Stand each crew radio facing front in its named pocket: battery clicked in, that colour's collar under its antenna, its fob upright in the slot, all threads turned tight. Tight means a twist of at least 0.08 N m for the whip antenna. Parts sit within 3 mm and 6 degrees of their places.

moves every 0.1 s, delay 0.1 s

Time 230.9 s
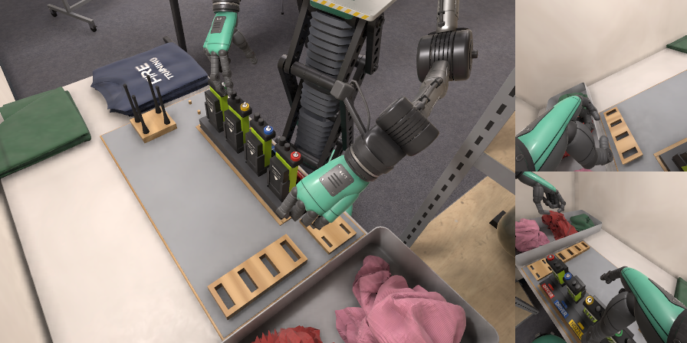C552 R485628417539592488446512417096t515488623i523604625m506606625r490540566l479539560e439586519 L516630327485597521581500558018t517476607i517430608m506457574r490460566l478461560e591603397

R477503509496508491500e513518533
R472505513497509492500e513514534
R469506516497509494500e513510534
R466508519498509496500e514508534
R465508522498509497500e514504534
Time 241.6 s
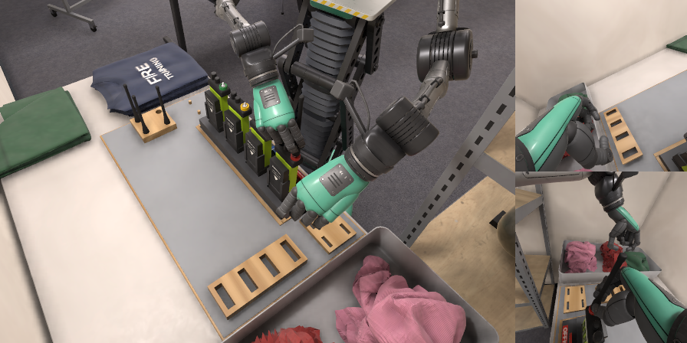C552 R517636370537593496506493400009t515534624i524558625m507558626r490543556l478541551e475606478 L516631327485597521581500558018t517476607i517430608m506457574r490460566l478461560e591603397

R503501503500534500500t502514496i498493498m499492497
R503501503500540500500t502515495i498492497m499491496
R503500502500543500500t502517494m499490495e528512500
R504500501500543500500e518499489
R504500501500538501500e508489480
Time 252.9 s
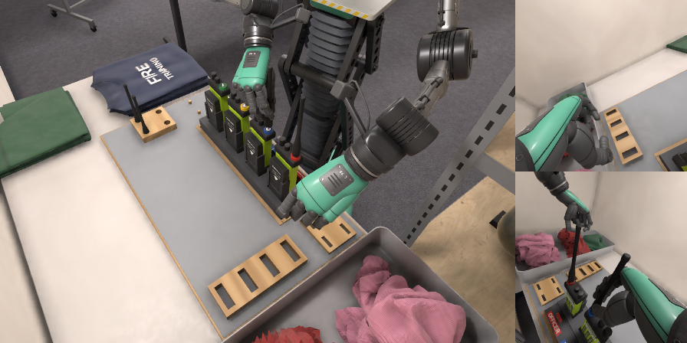C552 R503635390526594478458490410008t515533624i524555625m506557626r490543556l478542551e460607498 L516630327485597521581500558018t517476607i517430608m506457574r490460566l478461560e591603397

R500506500500502501500
R501504501500511501500
R502501501500522500500
R502500501500531500500t500514496e527514486
R503500500500537500500t500515495i498494498m500491496
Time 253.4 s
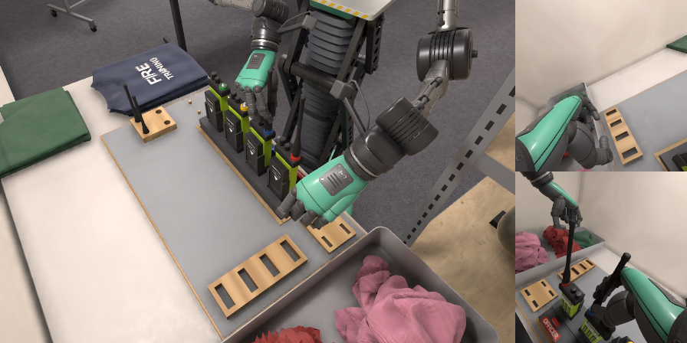C552 R503636391519594472435490424008t515534624i524555625m506558626r490543556l478542551e467611495 L516630327485597521581500558018t517476607i517430608m506457574r490460566l478461560e591603397

R503500500500539500500t501517495i498493498m500490496
R503500500500539500500m500489495e540507472
R502500499500535501500i498493497
R502500499500529501500t502517494
R501500500500518500500
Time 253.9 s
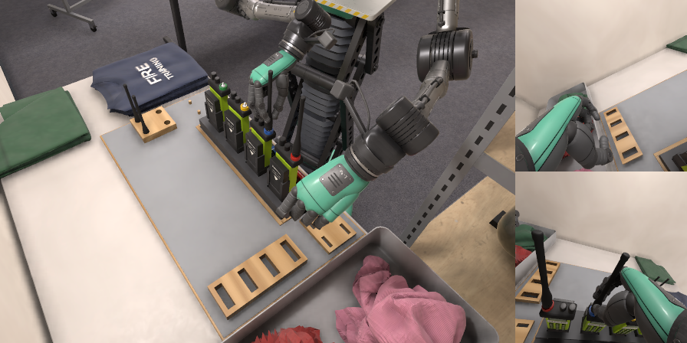C552 R503636390498594466403490477008t514534624i524555625m507558626r490543556l478542551e486615484 L516630327485597521581500558018t517476607i517430608m506457574r490460566l478461560e591603397

hold
hold
R500500500
hold
Rt503517494
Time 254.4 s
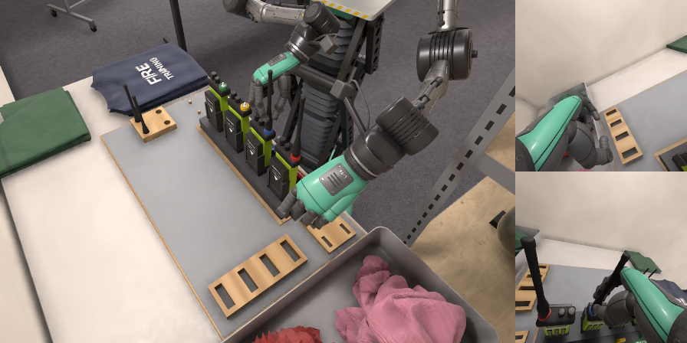C552 R503636391497594466402490483008t514534624i524555625m507558626r490543556l478542551e488615483 L516630327485597521581500558018t517476607i517430608m506457574r490460566l478461560e591603397

R500501498
hold
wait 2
Rt502509498i499497499m499494498
Rt499500500i500499500m500499500
Rt500499500i500501500m500501500
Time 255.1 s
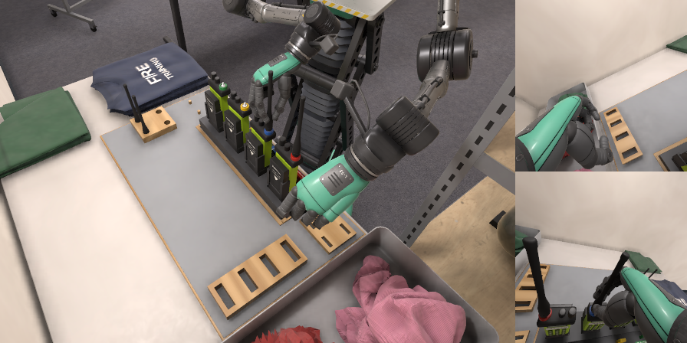C552 R503636390497594466402490483008t514533624i524555625m507558626r490543556l478542551e488614482 L516630327485597521581500558018t517476607i517430608m506457574r490460566l478461560e591603397

Rt500499500i500502500m500502500
Rt500499500i500503500m500502500
Rt500498500i500503500m500503500
Rt501492500i500509500m500509499r500499504l500499503
Ri500509500
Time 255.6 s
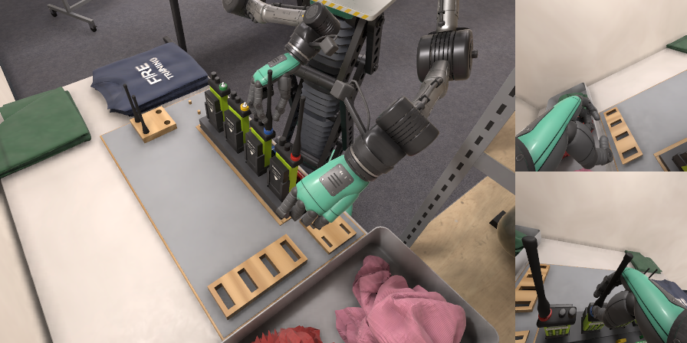C552 R503637390497594466402490483018t514529625i524560625m507564626r490542557l478541552e488614482 L516630327485597521581500558018t517476607i517430608m506457574r490460566l478461560e591603397

Rt501497500m499504499r500498507l501498506
Rl500499503
Rr500500503l500500503
Rt500501500m500499500r500500502l500500502
R499501500500492497500r500500502
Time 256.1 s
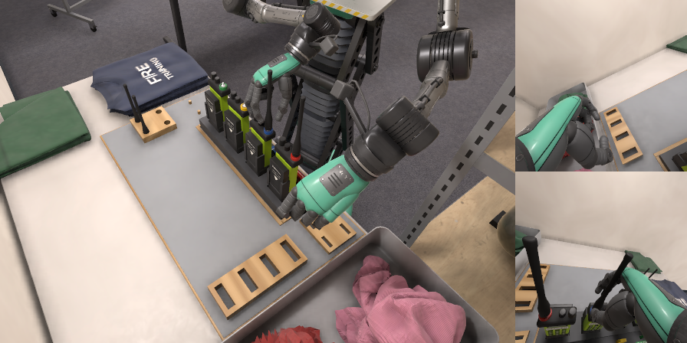C552 R503637390497594466402490483027t515526625i524567625m506568625r490541564l478540558e488614482 L516630327485597521581500558018t517476607i517430608m506457574r490460566l478461560e591603397

R497504501499477492500
R494506501500462488500r500500502l501500501e458501535
R493505501501451485500e450492535
R493503499503446485500e451483525
R494503497505446486500l500499501
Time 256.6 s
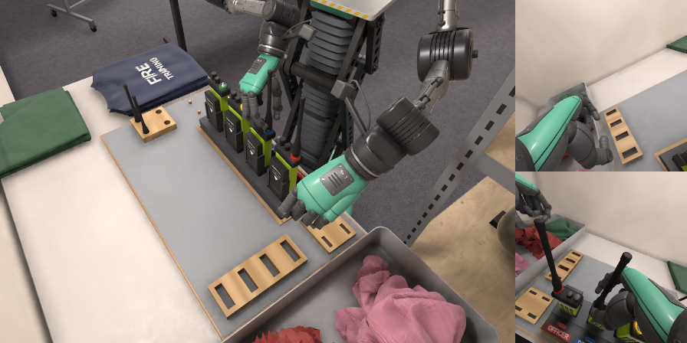C552 R503639390535592480434509425026t515526625i524567625m506568625r490541566l479540559e469612495 L516630327485597521581500558018t517476607i517430608m506457574r490460566l478461560e591603397

R495502495505447489500
R497500494503447494500
R499499494500446497500t500506500i500496500m500495500
R501498495500446499500
R502498496500446499500t500505500i500495500m500494500
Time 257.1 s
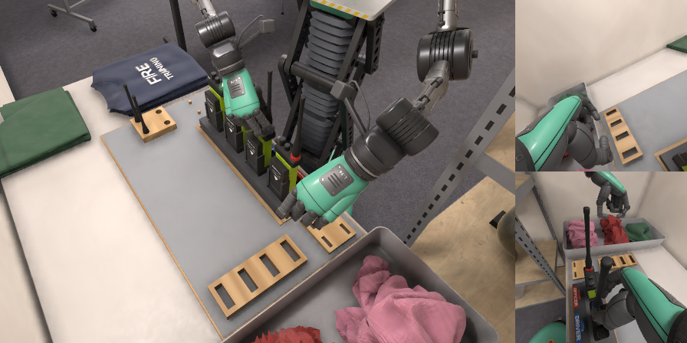C552 R502640390540588526523518404019t515530625i524564625m506564626r490541566l479539560e461600483 L516631327485597521581500558018t517476607i517430608m506457574r490460566l478461560e591603397

R502498496500447499500t500505500i500495500m500494500
R503499497500450500500t500499500i500495500m500494500
R504500498500456500500t500499500i500499500m500494500e536459449
R502500499499467500500t501508498i499497499m500497498r500500499l500500499e533462460
R498499500499483501500t502518495i499495498m500497497r500500497l501500497
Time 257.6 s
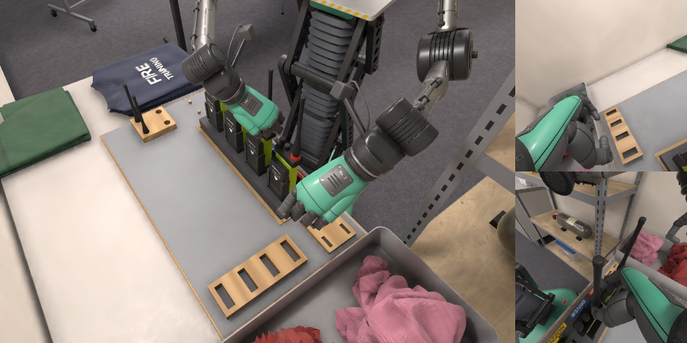C552 R503640389510587548586517451012t515531625i524560625m506557626r490541566l479539560e478582457 L516631327485597521581500558018t517476607i517430608m506457574r490460566l478461560e591603397

Rt502523492i498491497m499494496
Rt502519493i498490496m499491495r500500497l501501497
R498499500500506500500t503518493i498488496m499489495r500500497l501500497
R498500500500518500500r500500497l500500498e469511521
R497500501500531500500r500500497l500500498
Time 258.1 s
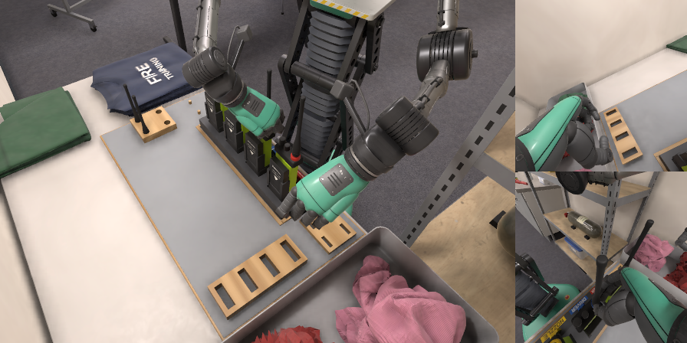C552 R502640389512588547583517446009t513536624i523561625m506559626r490540561l479539555e475582459 L516631327485597521581500558018t517476607i517430608m506457574r490460566l478461560e591603397

R497500504500543500500
R496500505499550500500t505518494r500500497l500501498
R497500506499552500500e462514553
R499500506500551499500
R501500505500549499500r499501498l500501499
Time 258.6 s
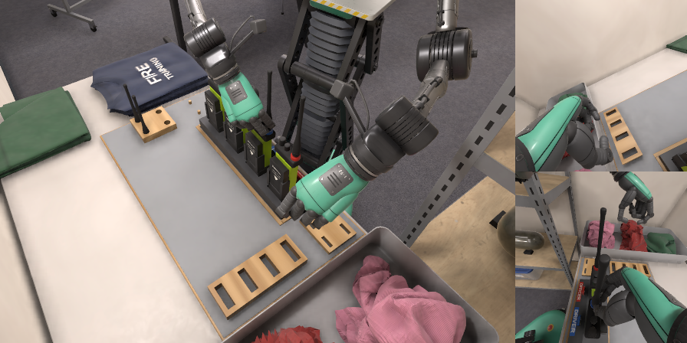C552 R501640390542588522515517403009t513536624i524561625m506558625r491540558l479540553e453590484 L516630327485597521581500558018t517476607i517430608m506457574r490460566l478461560e591603397

R502500504500548499500
R503500505501549500500
R504500505501551500500r500502499l500501499
R504500504500553500500
R504500502500554500500
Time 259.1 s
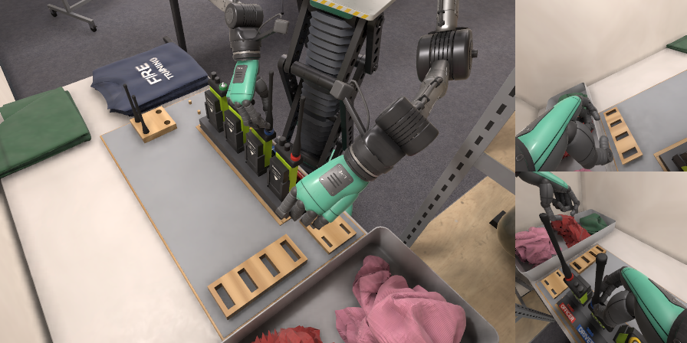C552 R502640391544588481434517427009t513535624i524561625m505558625r490543556l478542551e454599493 L516630327485597521581500558018t517476607i517430608m506457574r490460566l478461560e591603397

R505500502500554500500e537523478
R505500501500553501500t504515495i498491497m500493496e542518471
R505500500501548501500t502506499i499496499m500497499e543514470
R504500500501540500500t500499500i500501500m500501500e540509473
R503500501501525500500t500499500i500501500
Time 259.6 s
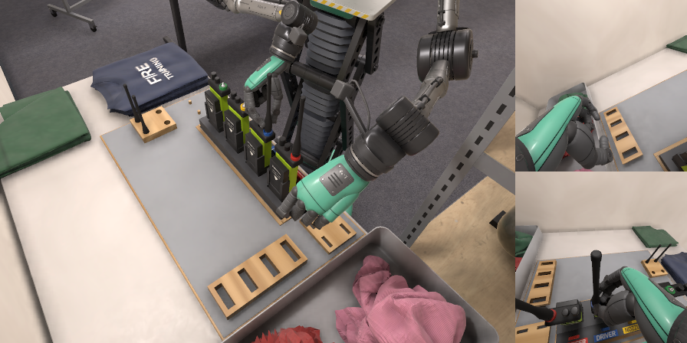C552 R503640391514587453401517502010t513534624i524562626m505558625r490543556l478542551e474608481 L516631327485597521581500558018t517476607i517430608m506457574r490460566l478461560e591603397

R501500501501509501500t500498500i500502500m500502500
R499500500501489500500t500498500i500502500m500503500
R497500500501473500500t501495500i500504500m500507500r500499501l500500501
R496500499501460500500t501494500i500504500m500509500r500498504l500498504e461489524
R496500498501452500500t502494500m501508500r500499503l500499503e457483526
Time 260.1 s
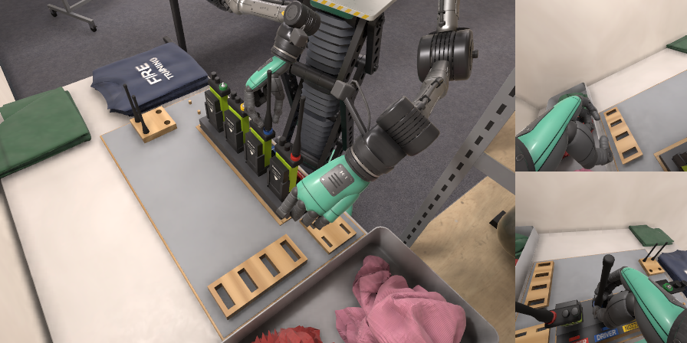C552 R503640391524588459404516478022t514529624i524566626m505566625r490542557l478541552e467606485 L516630327485597521581500558018t517476607i517430608m506457574r490460566l478461560e591603397

R496500497501448499500t501497500m501503500r500499507l501498505e458479525
R497499497500446499500t501499500m501499500r500499505l500500503e464476519
R497499496500446499500m500498500r500499504l500500503
R497499496500447499500r500500502l500500502
R498499495500449499500r500500502
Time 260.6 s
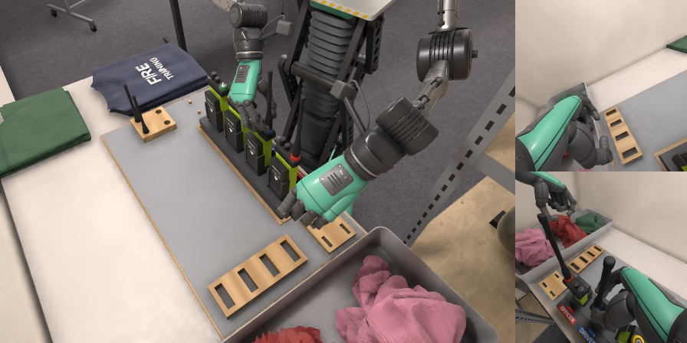C552 R502640390547588496461517410026t515526624i524568626m506568625r490540564l478540558e451594491 L516630327485597521581500558018t517476607i517430608m506457574r490460566l478461560e591603397

R499498495500451499500i500497500m500499500l501499502e497478478
R500498494500451499500t500504500i500493500m500495500e507483469
R501498494500450499500m500495500
R503499495500449499500t500504500i500493499m500495500
R504499496500448500500t500504500i500493499m500495500
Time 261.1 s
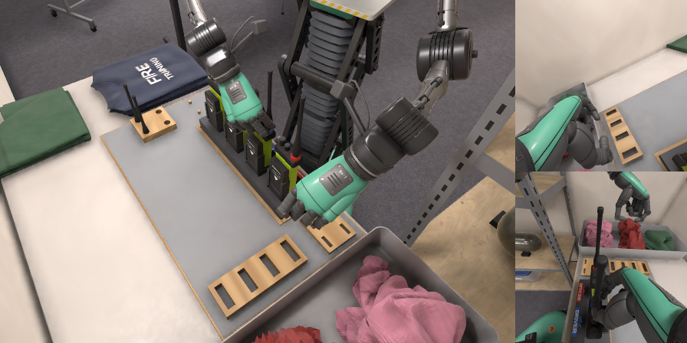C552 R502640389534587535545518413017t515530624i524561626m506562625r490540566l479539560e457587475 L516631327485597521581500558018t517476607i517430608m506457574r490460566l478461560e591603397

R504499497499451500500t500504500i500498499m500495500
R504499499500458500500t500499500m500495500e549473452
R502499500500471500500m500494500e541475465
R499498500499486501500m500494500
Rt500501500i499500500m500496499
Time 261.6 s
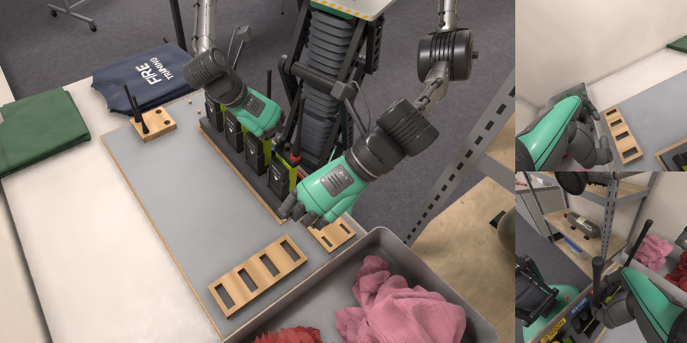C552 R503640389508587548588517455013t515529624i524560625m506555627r490540566l479539560e478577455 L516631327485597521581500558018t517476607i517430608m506457574r490460566l478461560e591603397

Rt501508498i499497499m500496497r500500499l500500499
R497500500500508500500t501515496i499494498m499494496r500500497l500500497
R498501500500521500500t502519494i499491497m499491494l501500497
R497500502500534500500t502518494m499490494r500500497l501501497
R496500504500545500500t503515495m500490495r500500497l501501497e445512549
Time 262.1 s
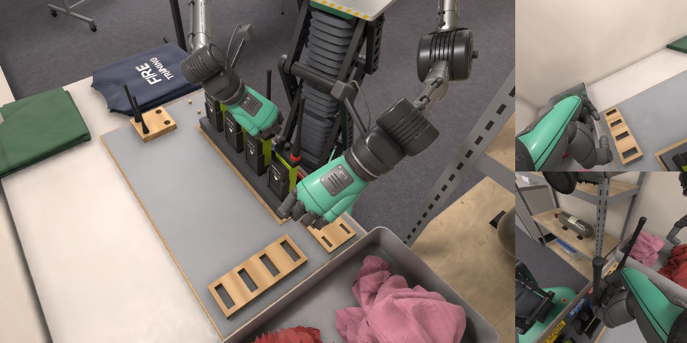C552 R503640389519588544574518435008t514534623i524559625m506555626r490540563l479539556e466581463 L516631327485597521581500558018t517476607i517430608m506457574r490460566l478461560e591603397

R496499506500550500500t504516495i498491497r500500497e450506551
R498499506499549499500t504517495i498490497m499489494r500500497l500500498e460500547
R500499506499547499500m499488494r500501497l500500498e471500540
R501499505500546499500i498489496l500500498e484512535
R502500504500546500500i497488496m499488494r500501498l500501498e495522529
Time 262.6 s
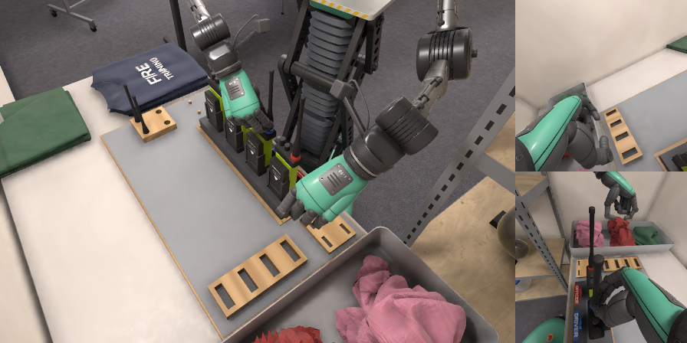C552 R502640390546588515499517402007t514535624i524559625m507555626r490541558l479540553e448584485 L516630327485597521581500558018t517476607i517430608m506457574r490460566l478461560e591603397

R502499504500548500500e503523520
R502499504500550500500t505517495r499501498
R502500504500551500500i498487495l500501499
R503501503500552501500t506515495i498485495m500497499r500501499
R504501502500553501500e532524479
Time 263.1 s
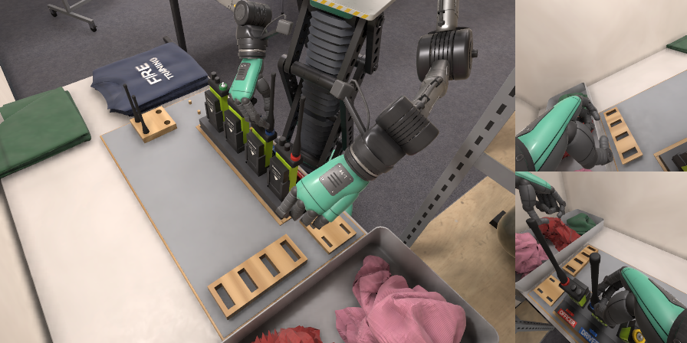C552 R502640391541588474424517438001t513537624i524560626m505546622r490542556l478542551e454596490 L516630327485597521581500558018t517476607i517430608m506457574r490460566l478461560e591603397

R504500502500554501500t506514495i497486495r500501500e539521471
R504500501500550501500t502507498i499494498m500499499e542517470
R504501501501543501500t500499500i500501500m500500499r499500500e541513472
R503501501501528501500t500499500m500501500r500499500
R501501501501513501500t500498500i500502500m500502500
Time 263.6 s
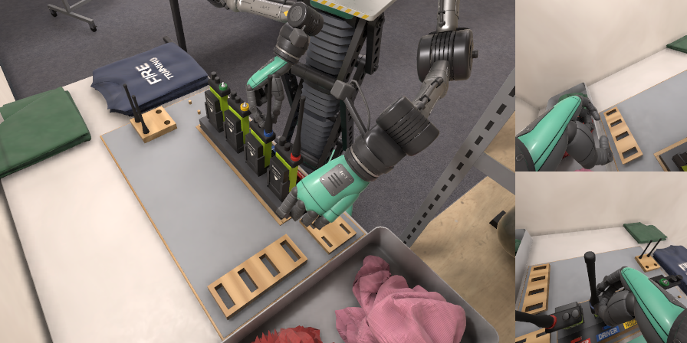C552 R503640391511587453402517509004t513535624i524561626m505547622r490542556l478542551e472604478 L516631327485597521581500558018t517476607i517430608m506457574r490460566l478461560e591603397

Rt500498500i500502499m500503500
Rt500496500i500504499m500504500
Rt502490500i499508499m500516502r500500503l500498504
Rt502492501i499506500m500520503r500499503l500499503
Rt502496501i500503500m501521503r500499507l501498505
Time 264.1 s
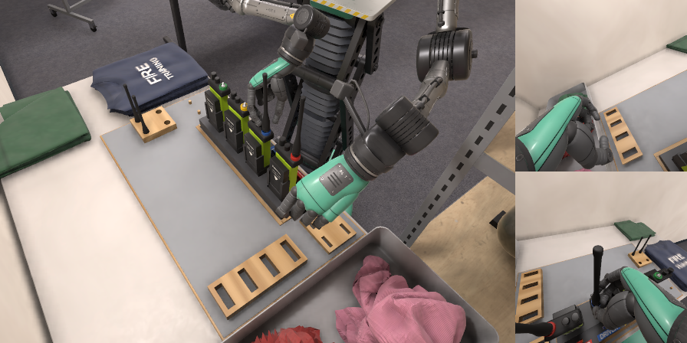C552 R503640391509588453402516512023t514527624i524570625m505561623r490541559l478540553e473604477 L516630327485597521581500558018t517476607i517430608m506457574r490460566l478461560e591603397

Rm501515502l501499503
Ri500498500m501502501
Rm500495500r500500502l500500502
Rm500494500r500500502
Ri500499500r500500502l500500502
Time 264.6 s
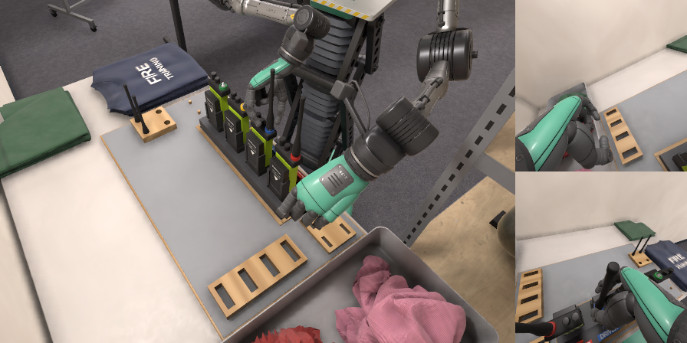C552 R503640391509588453402516512027t515526625i524568625m506568625r490540565l478539558e473604477 L516630327485597521581500558018t517476607i517430608m506457574r490460566l478461560e591603397

Rl500500502
hold
hold
hold
hold
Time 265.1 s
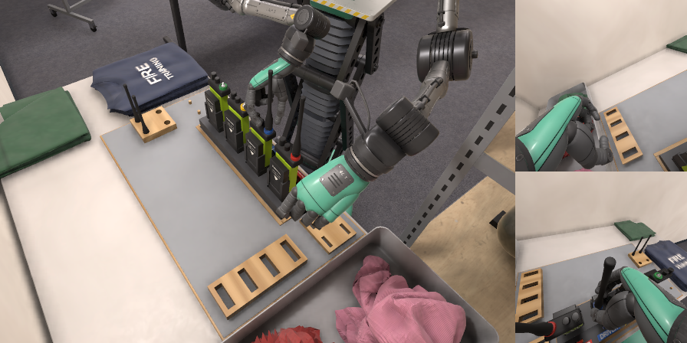C552 R503640391509588453402516512026t515526625i524567625m506568625r490540566l478539559e473604477 L516630327485597521581500558018t517476607i517430608m506457574r490460566l478461560e591603397

hold
Re504504502
R501499499e514514508
Re524522512
Re530524515
Re532523515
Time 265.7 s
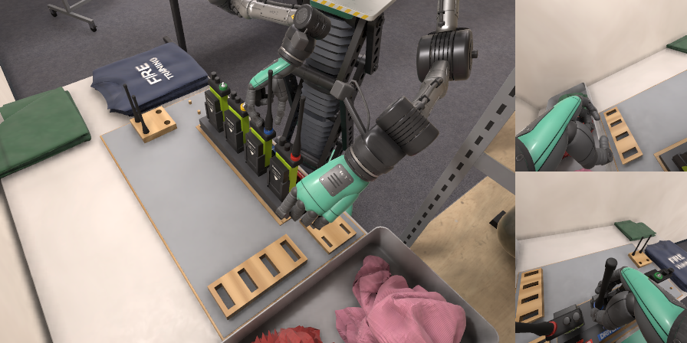C552 R503640391509588453402517512026t515526625i524567625m506568625r490540566l478539559e481611481 L516631327485597521581500558018t517476607i517430608m506457574r490460566l478461560e591603397

R500499500499500500500e535520514
Re537517513
Re539514512
Re531509509
hold
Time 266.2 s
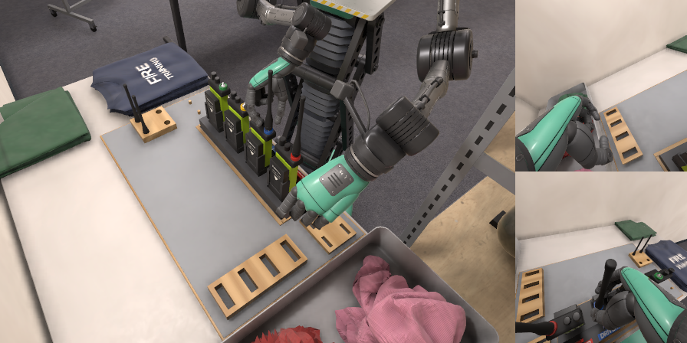C552 R503640391510588453402517512026t515526625i524567625m506568625r490540566l478539559e499619488 L516631327485597521581500558018t517476607i517430608m506457574r490460566l478461560e591603397

hold
hold
R499500500500484500500e475500507
R498500499500467500500
R496500499500454499500e451498523
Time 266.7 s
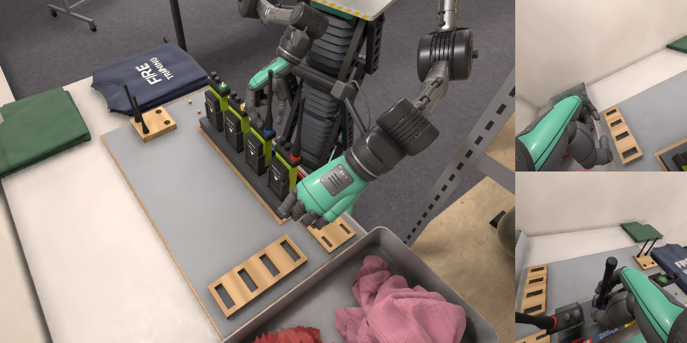C552 R503640390519588456402516490026t515526625i524567625m506568625r490540566l478539559e492620491 L516631327485597521581500558018t517476607i517430608m506457574r490460566l478461560e591603397

R496499499500447499500e450493522
R496499498500443499500e449486517
R497498497500442499500
R497498495500442499500
R497498495499442499500t500504500i500497500m500497500
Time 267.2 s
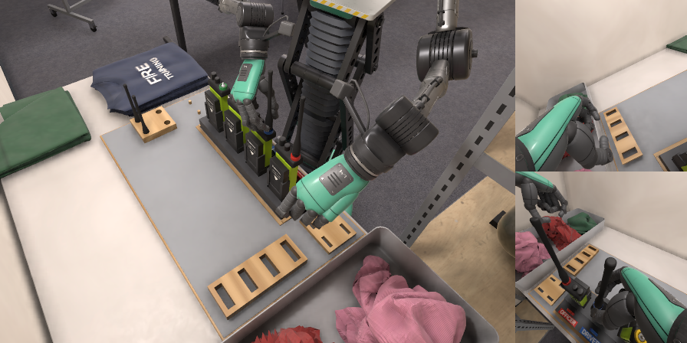C552 R503640390547588493453518413026t515526625i524567625m506568625r490540566l478539559e469612496 L516630327485597521581500558018t517476607i517430608m506457574r490460566l478461560e591603397

R498498494499442499500t500506500i500495500m500495500
R500498495499442499500i500495500m500495500
R502498495499442499500i500494500m500495500
R502498495500444499500t500500499i500494500m500495500
R503498496500449499500i500494500m500495500
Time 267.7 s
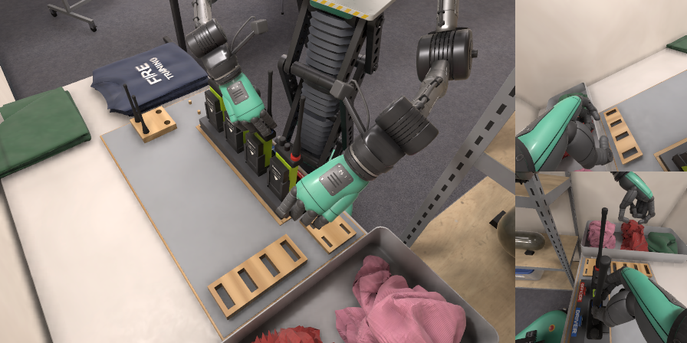C552 R502640389532587537550517415014t515531625i524560626m506560625r490540566l478539559e467597474 L516630327485597521581500558018t517476607i517430608m506457574r490460566l478461560e591603397

R504498498500458499500i500499500m500495500e525463453
R502499500499475500500m500495500e514474471
Rt500503499i499495498m500499499
Rt501511497i499491497m500495497r500500498l501500498
R498500501500503500500t501515496i498490497m499494496r500500497
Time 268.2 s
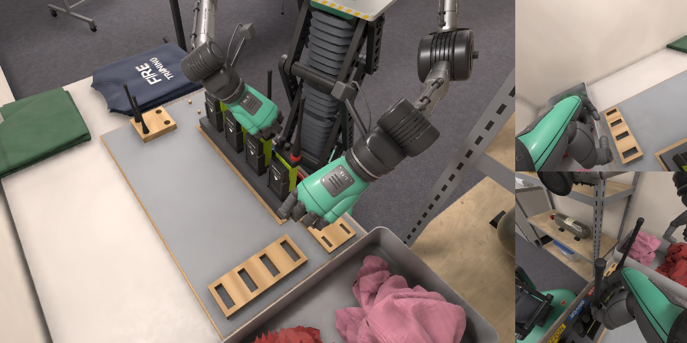C552 R503639389516588546579517441012t515530624i524558626m507557625r490540565l479539559e474587462 L516631327485597521581500558018t517476607i517430608m506457574r490460566l478461560e591603397

R498500501500515500500r500500497l501501497
R498500501500529500500r500500497
R497500503500542500500t503514496i498491497m500494497r500500497l500500498
R496500505500549500500t504515495i498489496m500493496r500500497l500500498
R497500506500552500500t504517495i498489496m500492497r500500497l500500498
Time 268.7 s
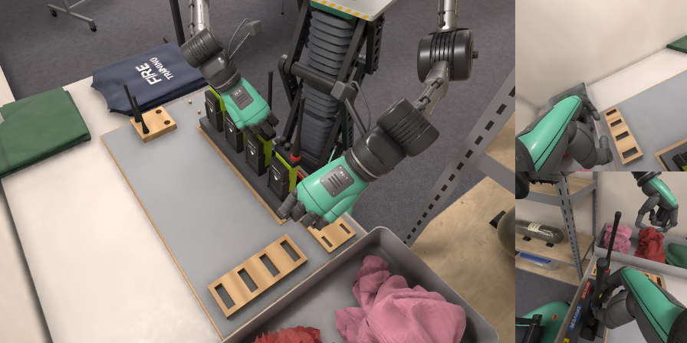C552 R502639389537588531537517409010t513532624i524557626m506557625r490540561l479540555e463597479 L516631327485597521581500558018t517476607i517430608m506457574r490460566l478461560e591603397

R499500506500553500500t505518494i498488495m500491496l500501498
R501500505500553500500r500501497l500501498
R503500505500553499500l500501498
R504500504500553499500
R504500504500553500500r499501499l500501498
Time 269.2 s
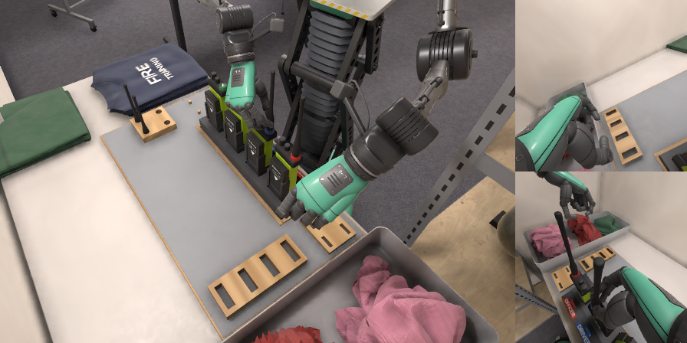C552 R502640390547587489448517416009t513532624i525557626m507557625r490541557l478541552e463608496 L516630327485597521581500558018t517476607i517430608m506457574r490460566l478461560e591603397

R504500504500553501500
R505500503500553501500
R506499502500553500500t506517494r500501499
R506498502501552500500t505513496i497491497m499493497e550507471
R506498501501547500500t501505499i499497499m500498499e539497467
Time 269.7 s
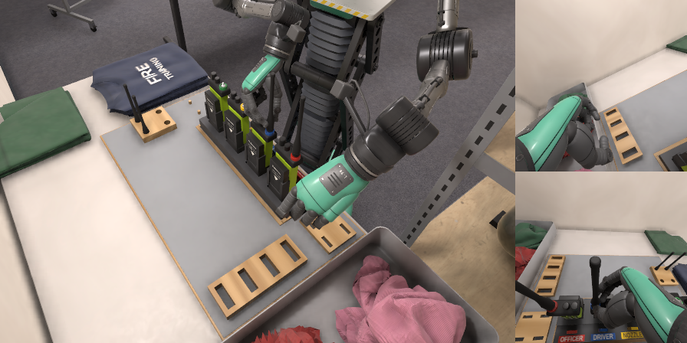C552 R503640391519587455402517492010t513532624i525557626m507557625r490542556l478542551e485617489 L516630327485597521581500558018t517476607i517430608m506457574r490460566l478461560e591603397

R505499500501539501500t500499500i500501500m500501500r500499501e523489467
R502499499500524501500t500499500m500501500e510490477
R500499500500507500500t501498500i500501500m500502500
R498500500501487500500t501497500i500502500m500503500e481498506
R497500500501471500500t501494500i500507499m500507500r500500501l500499501
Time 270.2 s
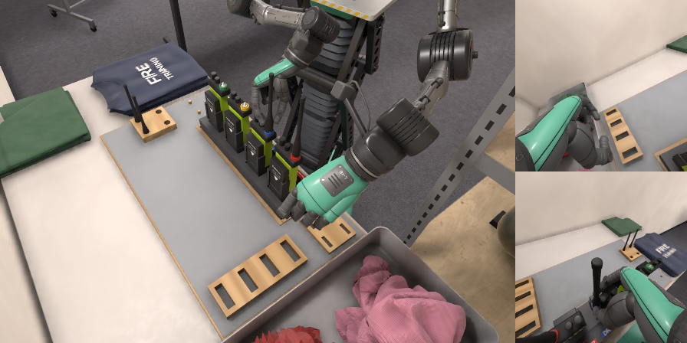C552 R503639391505588452404517521015t513529624i525559626m507560625r490541557l478542551e488614482 L516631327485597521581500558018t517476607i517430608m506457574r490460566l478461560e591603397

R495500499501458500500t502493500i499508499m500509499r500500502l500499503e455496525
R496501499500450499500t502496501m500509500r500499506l501497504e454494530
R496501498500447499500t501500501i499503500m500504500r500499504l501498505e457491529
R496500497500447499500t501503500m499500500l500499503
R496498496500447500500r500500502l500500502
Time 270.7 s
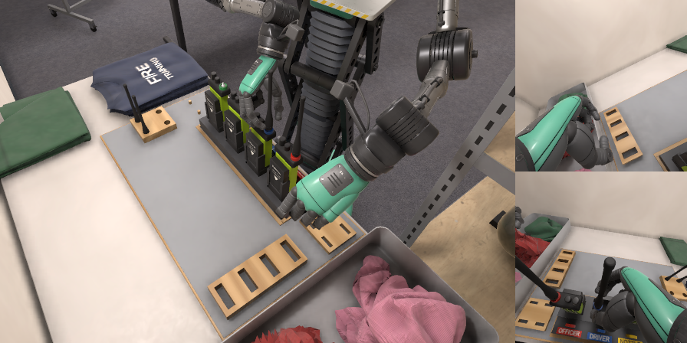C552 R503640391539588473420517442028t515525624i524567625m507569625r490540562l478539556e466610494 L516630327485597521581500558018t517476607i517430608m506457574r490460566l478461560e591603397

R497498495499447500500t500501500m500498500l500500502
R497499495499447499500r500500502
R498500495500447499500t500502500i500498500m500498500r500500503l501500503
R499499494500447499500t500505500i500496500m500496500
R501499494500447499500m500496500
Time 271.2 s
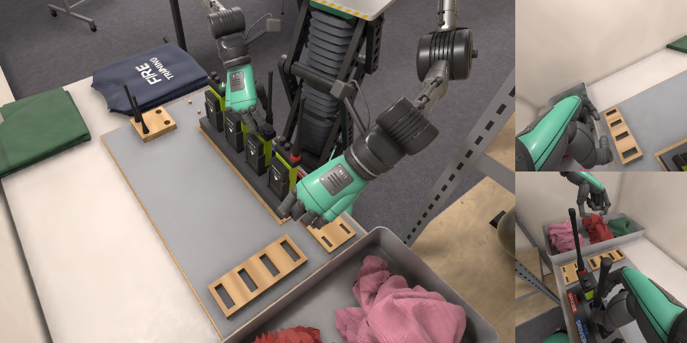C552 R502640390545588516500518402023t515528624i524566625m506566625r490540566l479539560e456598488 L516630327485597521581500558018t517476607i517430608m506457574r490460566l478461560e591603397

R502499495500447499500t500504500i499496500m500496500
R503499496499448499500t500504500i499496500m500496500
R503498496499454500500t500504500i500496500m500496500
R503498498499462500500t500499500i500496500m500495500
R502499499500477500500i501500500m500495500e521480473
